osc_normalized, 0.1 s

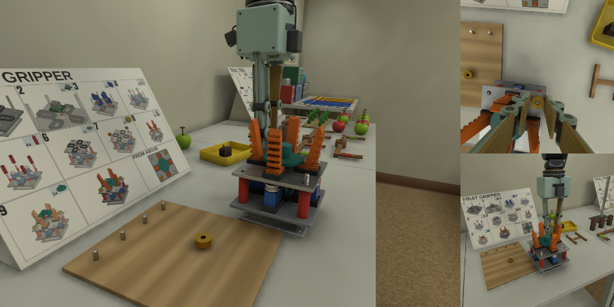R 700 -426 130, -3 7 -100, -44 -90 -5, 30. Base. Camera 758 120 278, 3 -95 -31, -100 -3 2

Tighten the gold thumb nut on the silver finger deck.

[0.000, 0.001, 0.002, 0.006, -0.018, 0.250, 0.66, 0.000, 0.000, 0.000]
